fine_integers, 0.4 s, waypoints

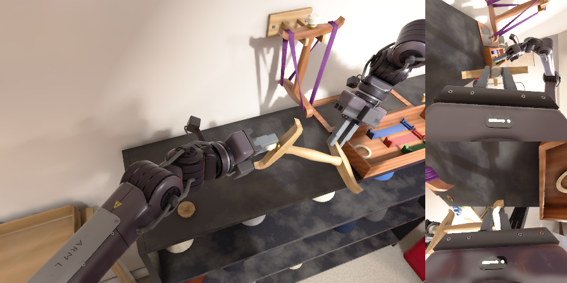R 483 -198 1126, -18 53 -83, -30 -83 -47, 14. L 476 13 1209, 25 -92 -29, -30 -36 88, 28. Base. Camera 130 251 1661, 64 -21 -74, -33 -94 -2
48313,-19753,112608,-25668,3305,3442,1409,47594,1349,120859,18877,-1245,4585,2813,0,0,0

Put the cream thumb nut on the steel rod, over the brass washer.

48313,-19732,112658,-25604,3292,3473,0,47602,1388,120877,18887,-1241,4594,4006,-5,12,4
